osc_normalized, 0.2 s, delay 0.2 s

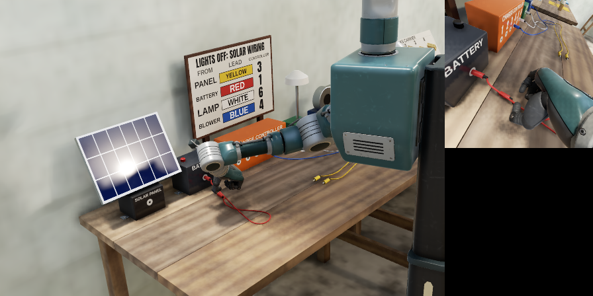R 590 -160 42, 34 -10 -94, -28 -96 0, 12, tips 18 28 106, 17 66 108, 6 43 74, -10 40 66, -22 39 60. Base. Camera -241 1016 770, 53 -76 -37, -83 -54 -8

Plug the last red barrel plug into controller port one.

[-0.001, -0.049, -0.003, 0.001, 0.001, -0.007, 0.75, 0.000, 0.000, 0.000, 0.000, 0.000, 0.000, 0.000, 0.000, 0.000, 0.000, 0.000, 0.000, 0.000, 0.000, 0.000, 0.000, 0.000, 0.000]
